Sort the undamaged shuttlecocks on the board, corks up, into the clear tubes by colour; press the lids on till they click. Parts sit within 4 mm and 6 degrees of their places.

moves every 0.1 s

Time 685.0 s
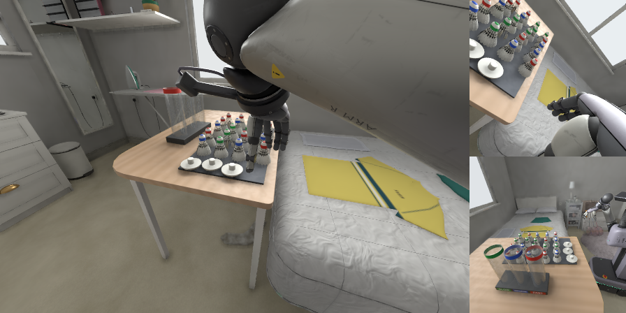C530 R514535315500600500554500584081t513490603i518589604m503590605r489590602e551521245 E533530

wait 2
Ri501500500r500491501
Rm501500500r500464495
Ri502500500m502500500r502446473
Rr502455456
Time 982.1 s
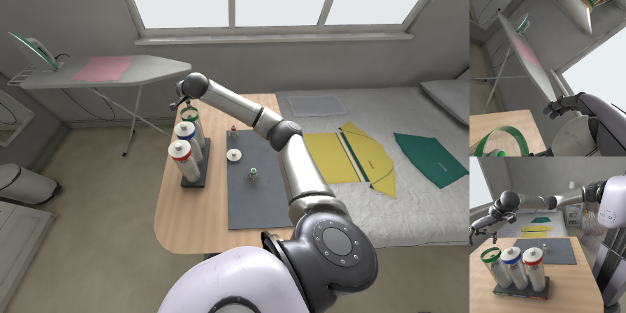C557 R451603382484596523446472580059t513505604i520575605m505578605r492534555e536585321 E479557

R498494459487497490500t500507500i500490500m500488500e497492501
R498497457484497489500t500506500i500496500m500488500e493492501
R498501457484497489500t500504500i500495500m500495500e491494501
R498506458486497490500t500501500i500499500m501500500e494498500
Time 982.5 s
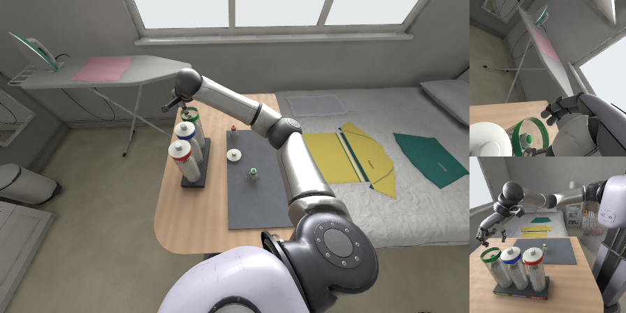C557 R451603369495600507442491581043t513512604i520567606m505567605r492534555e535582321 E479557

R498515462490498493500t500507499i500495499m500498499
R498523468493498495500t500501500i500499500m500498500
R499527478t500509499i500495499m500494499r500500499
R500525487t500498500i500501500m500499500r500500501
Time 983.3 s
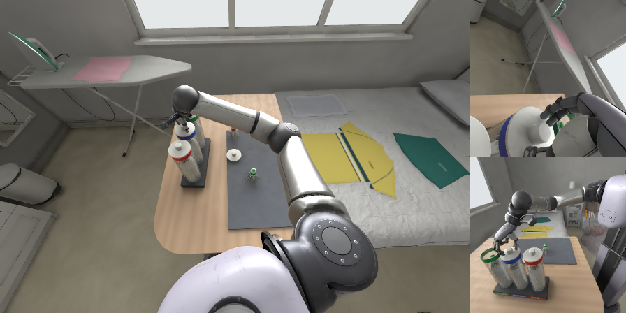C557 R451613358500600500440501580039t513514604i520565605m505565605r492534556e536586321 E479557

hold
R499500498t500505500i500496500m500497500
R499501498t500506500m500496501
Ri500496500
Rt500505500i500496500m500496500
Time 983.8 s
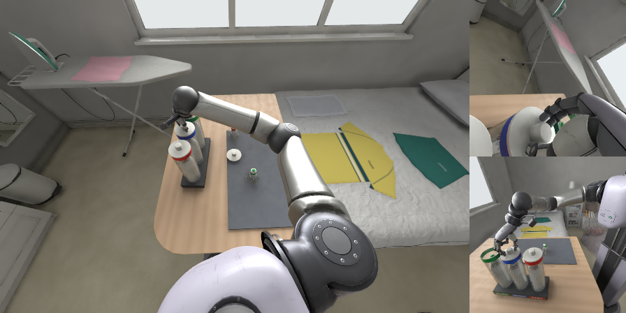C557 R451613358500600500440501580030t513519605i520561605m505562606r492534556e536586321 E479557

Rt500505500i500496500m500495500
Ri500496500m500494500
Rt500505500i500496500m500495500
Rt500500499i500496500m500495500
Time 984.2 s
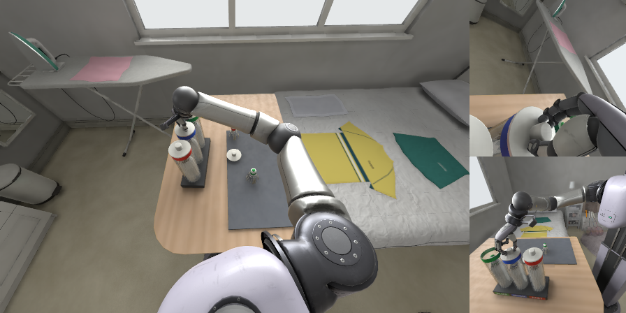C557 R451613358500600500440501580021t513523605i520556605m505556606r492534556e536586321 E479557

Rt500499500i500496501m500494500
Ri500496500m500499499
Ri500495500m500500499
Rt500502499i500498499m500498499
R500497498t501514496i499493497m500492497r500500499
R500494498t502524492i498488496m500487495r500500497
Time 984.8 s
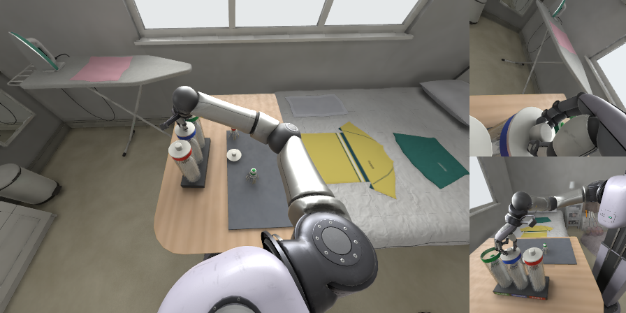C557 R451613358500600500440501580019t513522604i520553605m505554605r492534556e536586321 E479557

R500491498t502524492i498487496m499487495
R500489498t503526490i498486495m499486494
R500486498t503528488i497485494m499484493r500500498
R500484498t504531486i497483493m500483492r500500498
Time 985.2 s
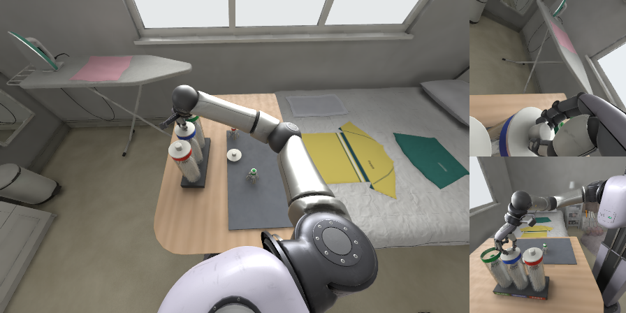C557 R451613357501600499440501580016t513524604i520552605m505553605r492534553e536586320 E479557

R500484498r500500498
R500493498m499483491r500500498
R499497500r500500498
hold
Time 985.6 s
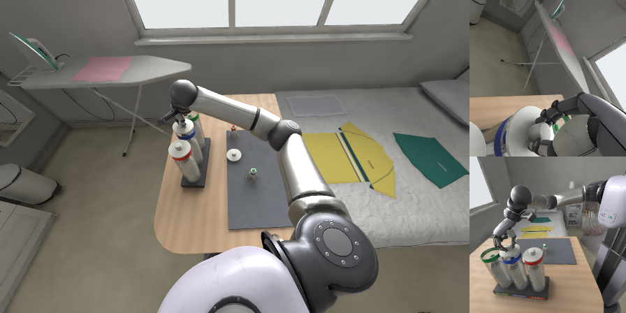C557 R451609358500600500440500580016t513524604i522551605m509553606r492534550e536584321 E479557

Rt504532485i496485494m495482491r500501498
hold
hold
hold
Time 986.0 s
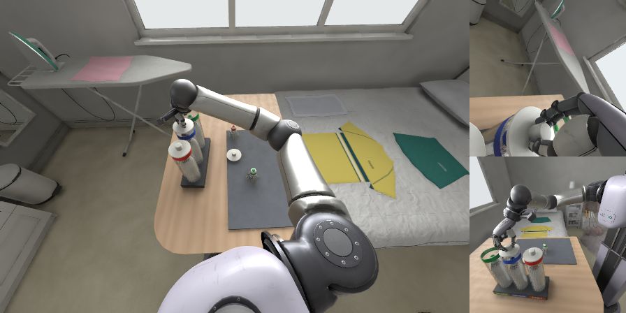C557 R451608358500600500440501580016t512524604i522551605m507553606r492535548e536584321 E479557

R500498509500501500500t505528488i496487495m497483492r500501499e496501500
R500496519t504521493i497491497m497487494e493499500
R500496532500503500500t504515495i497493497m497490495r500501499e489496500
R500497541501503500500t502512496i498494498m499492496e486493500
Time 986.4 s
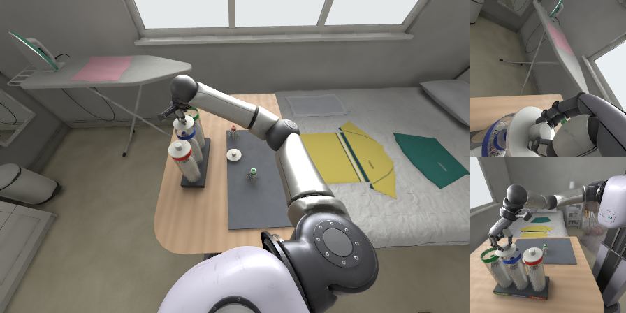C557 R451608363500600499441501581016t515524605i520552606m505553605r492536547e534583321 E479557

R501500546501504500500t500509497i499495498m500494497e481493500
R501503546t498507498i500496499m500496498
R501505539501503500500t498507499i500497499m500497499
R501505531t498506499r500500501
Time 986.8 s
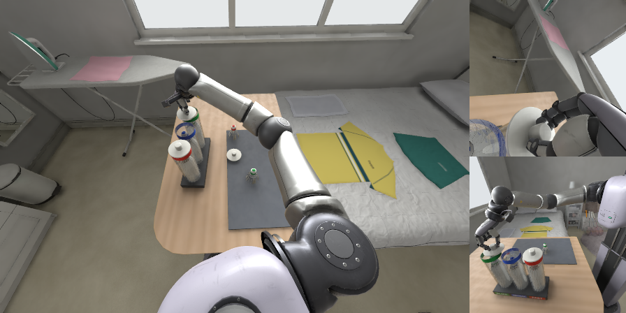C557 R451608377500600499444501583018t514522604i520552605m505552605r492536547e528581321 E479557

R500503519t499505499m500497499
R500501509500501500500i499498500m500497499r500499502
Rt499505499r500499502
Ri500499500m500498499r500499502
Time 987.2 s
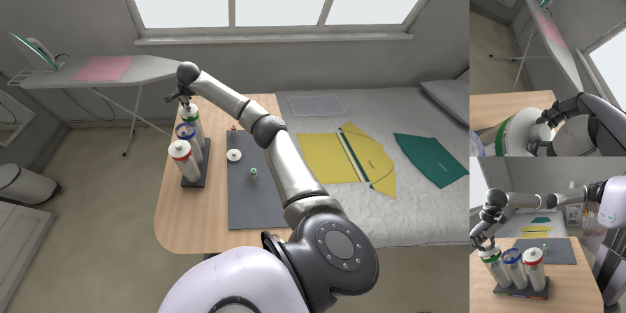C557 R451609382500600500445501583018t514522605i520552606m505553605r492535549e525580321 E479557

Rt499504499
Rr500500502
hold
R500501499500500502500
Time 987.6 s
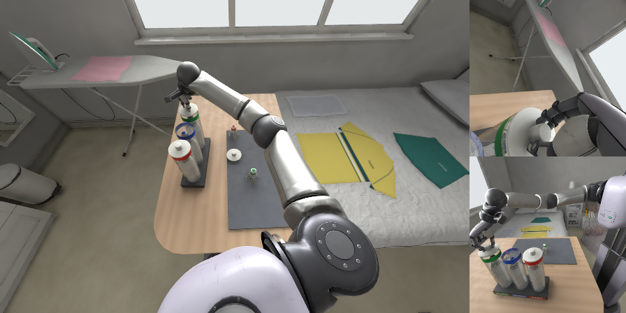C557 R451609382500600500445501584019t513521604i521553606m505553605r492535551e525580321 E479557

R500502499499500504500
R500504500499500504500r500499500
R500505499
R500505499
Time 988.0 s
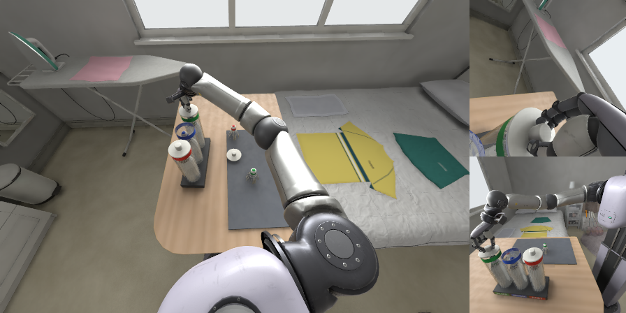C557 R451611382497600499445499583019t513521604i521553606m505553605r492534551e526581321 E479557

R500505499
hold
hold
hold
hold
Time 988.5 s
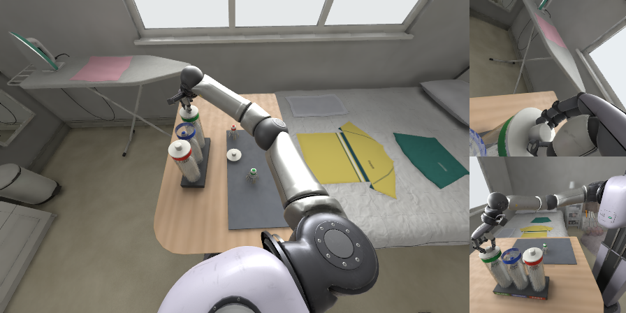C557 R451612383497600499445499584019t513521604i521553606m505553605r492534551e526582321 E479557

R500506498
R500513498
R500518498
R500521499500500500500
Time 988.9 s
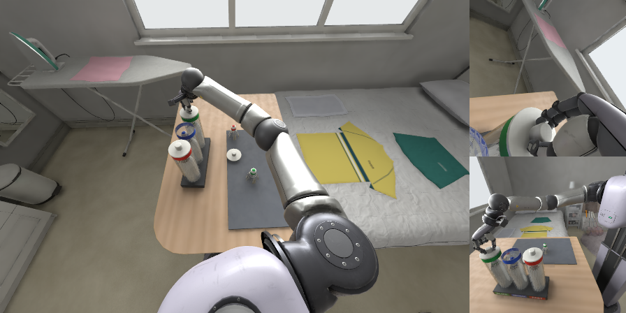C557 R451613383496600499445498584018t513522604i521553606m505553605r492534551e526582321 E479557

R499522499
R499521500
R499514500
R499507500
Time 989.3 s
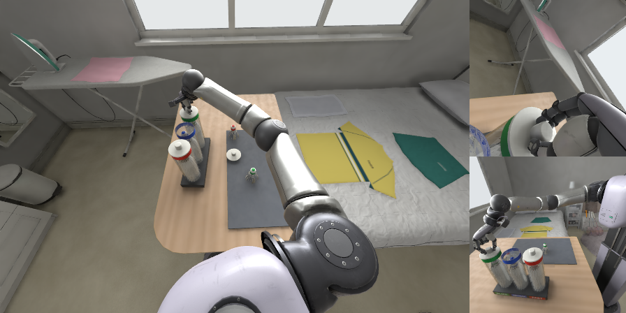C557 R451614384495600500445497583019t513523604i521554606m505554605r492534551e526583322 E479557

R499501500
R499496500
R500491499
R500488499
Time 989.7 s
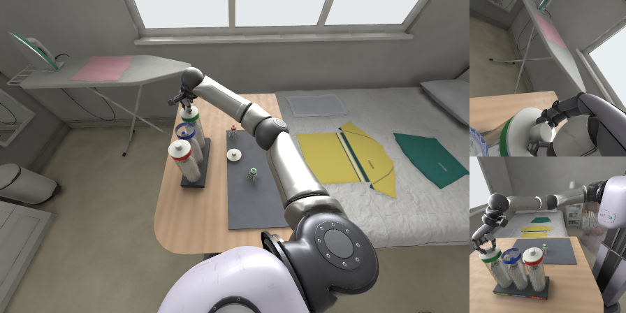C557 R451613382496600498445499584019t513522604i521553606m505553605r492534551e526582321 E479557

hold
hold
hold
R499495498
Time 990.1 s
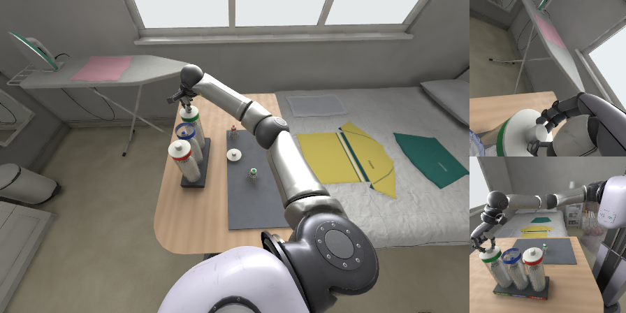C557 R451611382496600499445499584019t513522604i521553606m505553605r492534551e527581321 E479557

hold
hold
Rt500503500m500499500
R500496498t500501500i500499500
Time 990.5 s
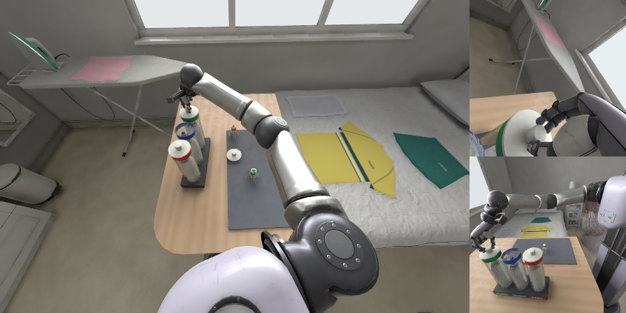C557 R451611382496600499445499584019t513521605i521553606m505553605r492534551e526580321 E479557

R500495498t500499500i500501500m500501500
R500494498t500498500i500503500m500502500
R500492498t500496500i500504500m500504500
R499490498t500494500i500507500m500506500
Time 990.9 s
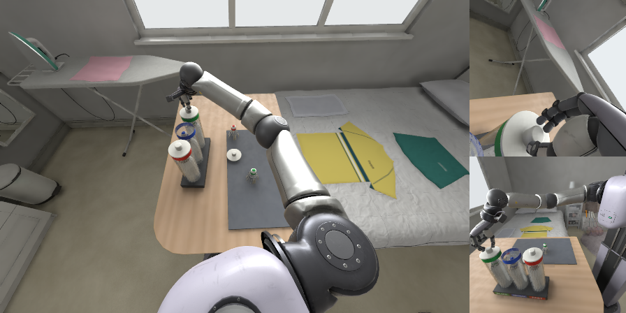C557 R451609382496600499445499584023t513520605i521555606m505555606r492534551e526580321 E479557

R498486497t500487500i500515500m500514500r500500502e496497500
R496482495t500481500i499521500m500520500r500500503
R494480491501499501500t500476499i499526499m500526500r500500503
R491481487502499502500t500480498i499521498m500522499r500500502
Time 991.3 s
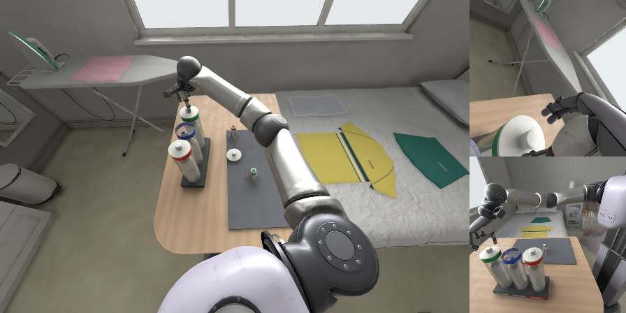C557 R450604381496600499445499583062t512501605i520576606m505575606r492534554e525578321 E479557

R489484483504498503500
R488488481506497504500r500500501
R486491479508495505500
R485495478509494506500m500501500
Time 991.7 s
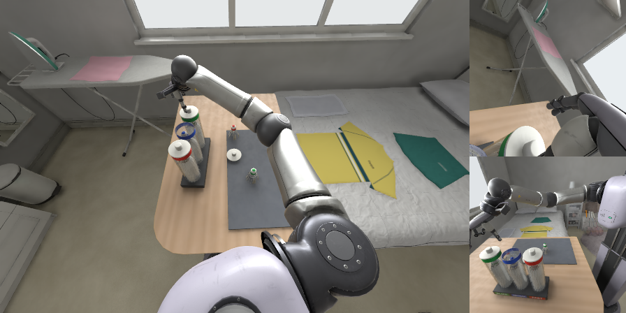C557 R447600377492600504443492581081t512489603i520589604m505589605r492534555e528579321 E479557

R485498478510494507500
R485501478511494507500
R486504478511494507500e511517498
R486507479511494506500
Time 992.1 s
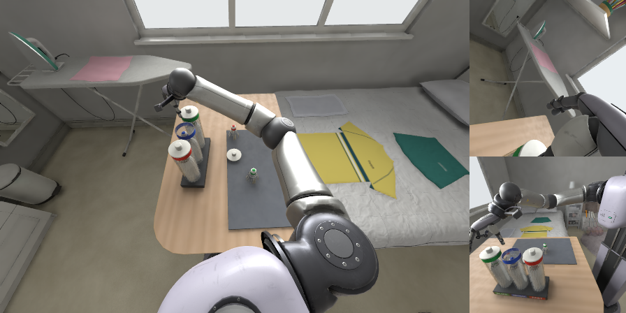C557 R442600371484598515439479576081t512489603i520589604m505589605r492534555e532582321 E479557

R487511480510494506500
R489515483509495505500
R492519487507496504500
R494522490
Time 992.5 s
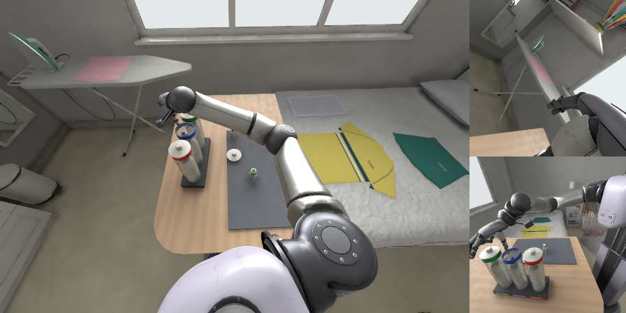C557 R438605366478595523436468570081t512489603i520589604m505589605r492534555e534588320 E479557

R496524494
R498527496501499500500e501515496
R499525498
R500522499
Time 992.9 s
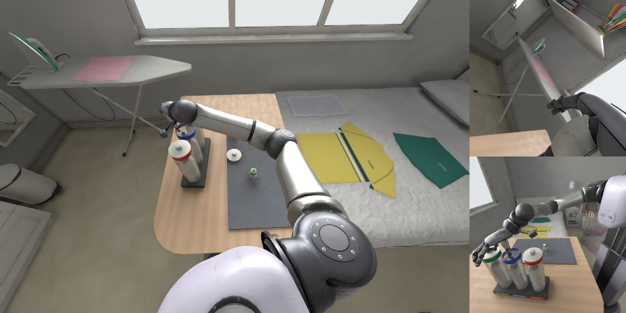C557 R437613364477594525435466568081t512489603i520589604m505589605r492534555e535592319 E479557

R502514500
R504508501
R506503501
R506500501
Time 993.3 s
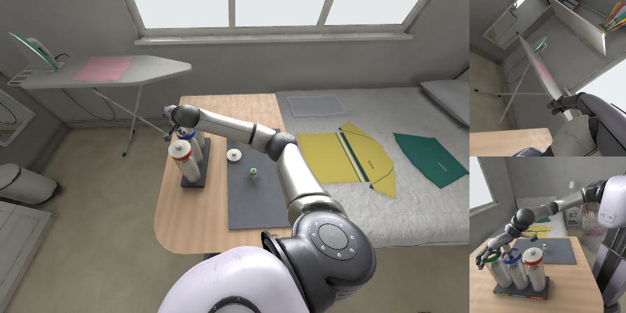C557 R438616365476594525435466568081t512489603i520589604m505589605r492534555e536594318 E479557

R505499501
R503499500
hold
R500498499
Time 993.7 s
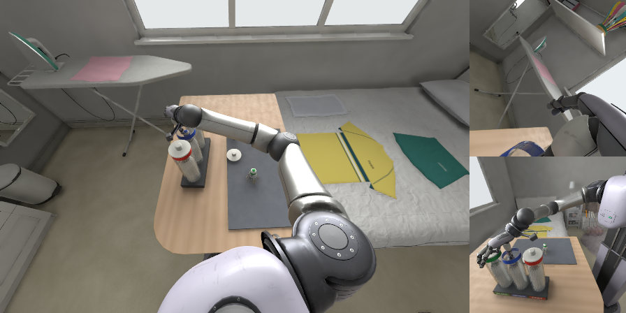C557 R440616365476594525435466568081t512489603i520589604m505589605r492534555e537594319 E479557

R498494498
R498488497
R507480496e505494502
R518474494e517494501
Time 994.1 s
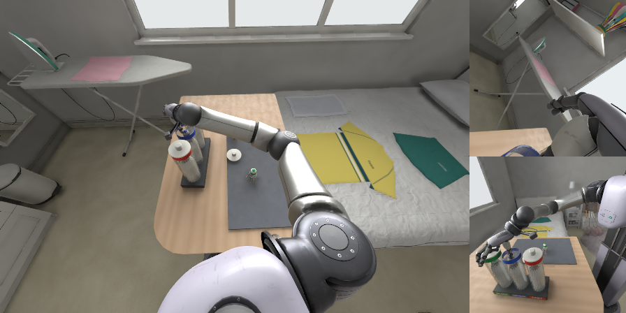C557 R440614365476594525435466568081t512489603i520589604m505589605r492534555e537592319 E479557

R528470494
R530469493
R523476494
hold
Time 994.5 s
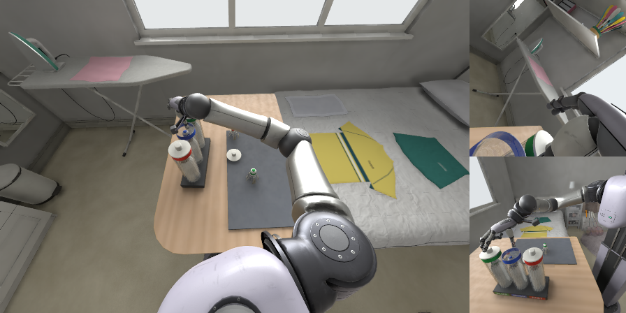C557 R448605364476594525435466568081t512489603i520589604m505589605r492534555e545590319 E479557

hold
hold
R500499499
hold
hold
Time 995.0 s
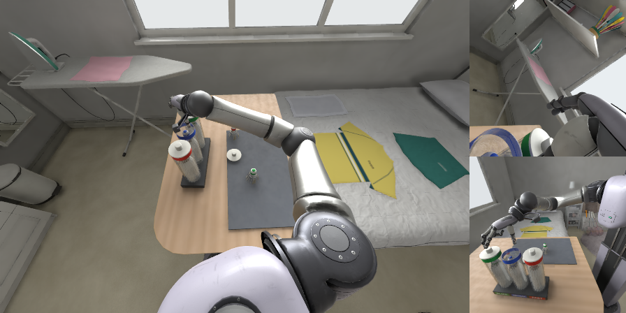C557 R450604363476594525435466568081t512489603i520589604m505589605r492534555e546589319 E479557

R491504505501500501500
R481508512
R471512519502500502500
R468515521503500502500
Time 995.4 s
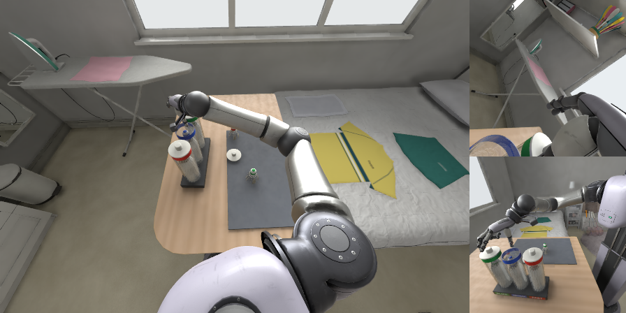C557 R445606366475594525435465568081t512489603i520589604m505589605r492534555e542589320 E479557

R475519516e475510498
R485523509
R494524503
R498521500
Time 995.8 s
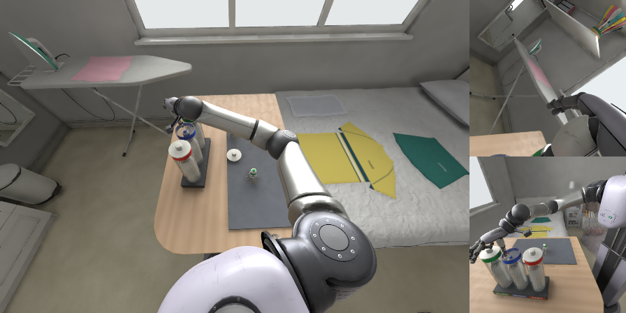C557 R439612371474593527436462567081t512489603i520589604m505589605r492534555e536592319 E479557

R501514497
R502508495
R504503494
R504500494
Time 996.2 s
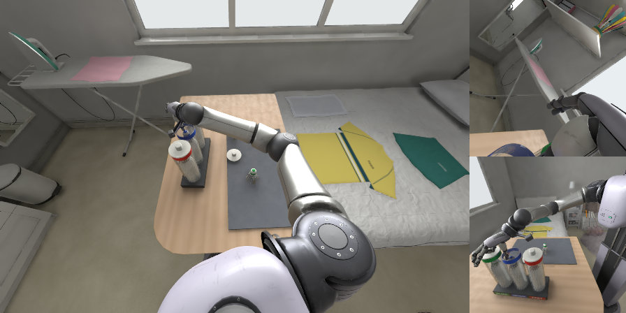C557 R440616370474593528436462567081t512489603i520589604m505589605r492534555e537594318 E479557

R503499495
R502499496
hold
R500499498
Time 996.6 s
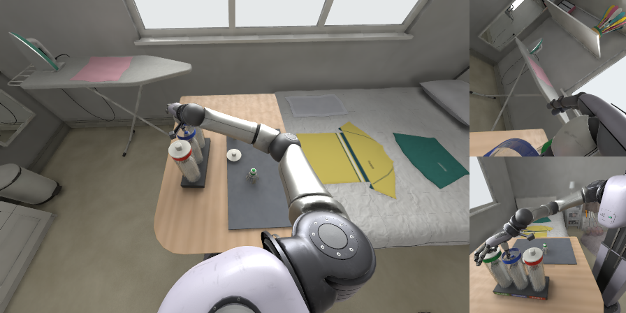C557 R441616369474593528436462567081t512489603i520589604m505589605r492534555e538594318 E479557

R499494500
R499488500
R506480495
R516473488e518494501
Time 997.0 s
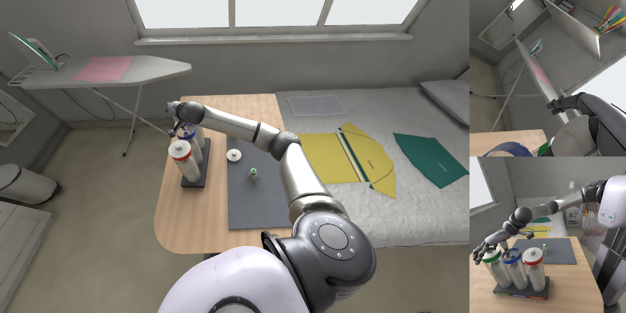C557 R441614369474593528436462567081t512489603i520589604m505589605r492534555e539593319 E479557

R525469482
R528469480
R521477484
hold
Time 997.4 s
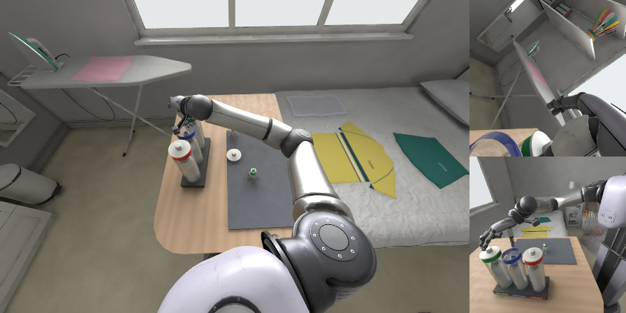C557 R448604364474592528436462567081t512489603i520589604m505589605r492534555e546590319 E479557

hold
R500497498
hold
hold
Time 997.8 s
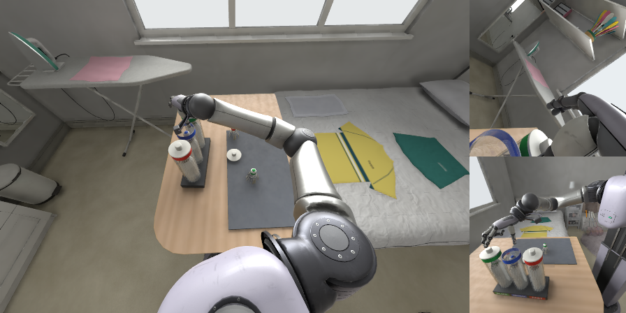C557 R450603363474593528436462567081t512489603i520589604m505589605r492534555e548590319 E479557

hold
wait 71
R510498499t500508501i500495501m500496500
R522497499t500517501i500485501m500488500
R541497499499501500500t500516501i500485501m500487500e537499491
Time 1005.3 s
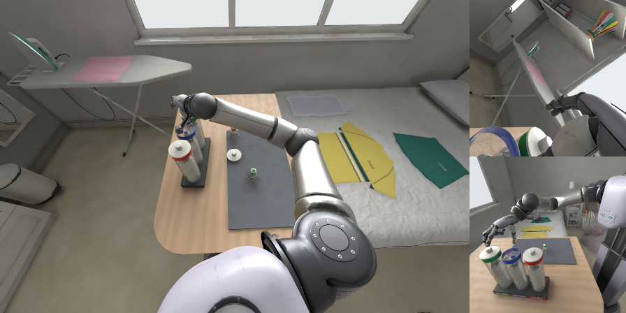C557 R452603363474593528436462567076t513496604i520583605m505585605r492534555e550589319 E479557

R554498499498501499500t500513500i500488500m500487500e549497486
R563504501495503497500i500490500m500488500e552494483
R567511502492505495500t500506500i500495500m500495500e550491481
R565521503488508493500i500495500m500495500e543492481
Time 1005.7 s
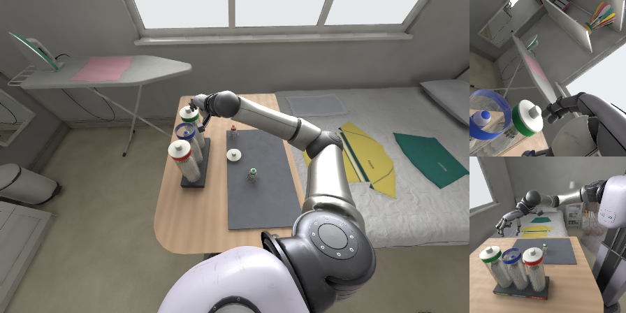C557 R470604364477594525437466570048t513509604i520569605m505570605r492534555e565588314 E479557

R561530504486510491500t500505500i500499500m500499500e535495482
R553541505485512489500t501512499i500495500m500495500r500500499e523500486
R546550506485512488500t500502500i500498500m500499500r500499500
R537558506486511488500t501511498i500493499m500493499r500500499
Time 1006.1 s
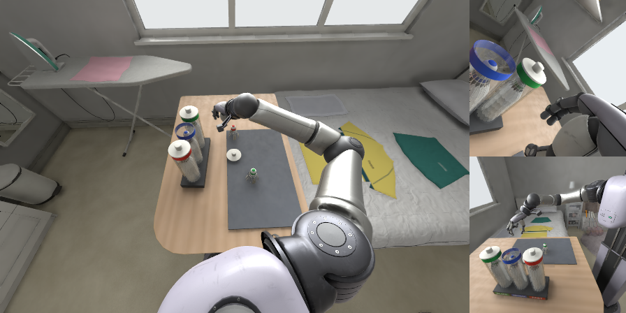C557 R488615365489599512443484581036t513517604i520565605m505567605r492534555e574587309 E479557

R530563505488510489500t500494501i500502500m500499500r500500501
R523567504491508492500e500516495
R517570503494505495500e499519494
R512572502e496523494
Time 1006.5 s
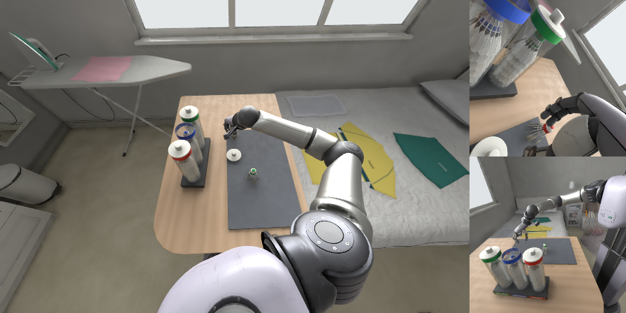C557 R497636367499600501450499587041t513513605i520566605m505566605r492534556e575591308 E479557

R508571501e495523494
R505569501e492524495
R503564500e490523496
R500552500e489520497
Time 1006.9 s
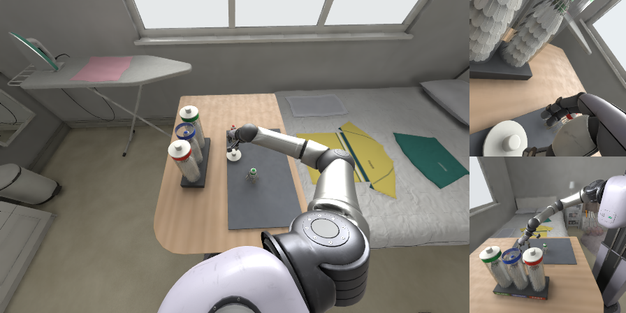C557 R500658367500600499451500587042t513512605i520567605m505566605r492534556e572598306 E479557

R500539499
R499524499
hold
hold
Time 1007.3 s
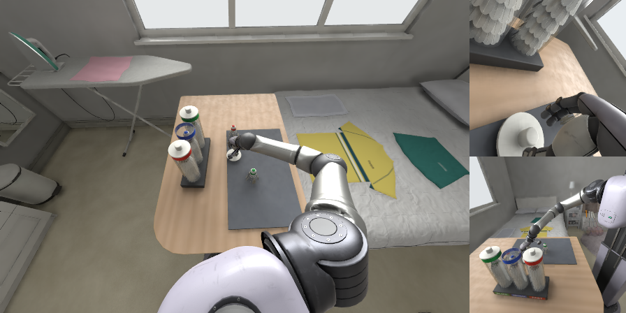C557 R500668367500600500451500587042t513512605i520567605m505566605r492534556e570602305 E479557

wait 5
R499499500
hold
hold
hold
R499507500t500506500i500495500m500495500
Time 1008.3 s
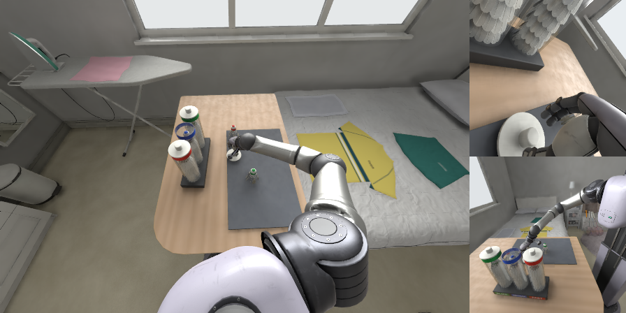C557 R500668367500600500451500587042t513512605i520567605m505566605r492534556e570602305 E479557

R499514500
R499519500t500506500i500495500
R499518499t500506500i500495500m500495500
Rt500506500i500495500m500495500
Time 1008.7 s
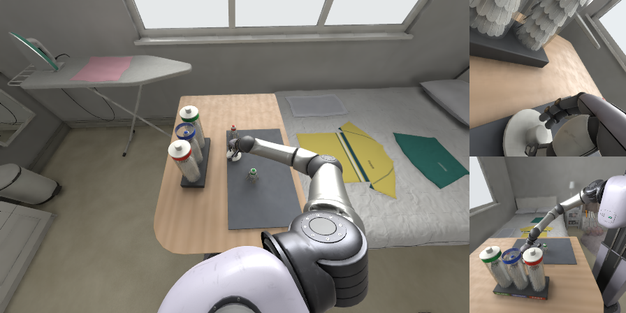C557 R499674368500600500451500587029t513519605i520560605m505560605r492534556e568604305 E479557

R500507499i500495500
R500502499t500506499i500495500m500495500
Rt499501499i500495500m500495500
Ri500495500
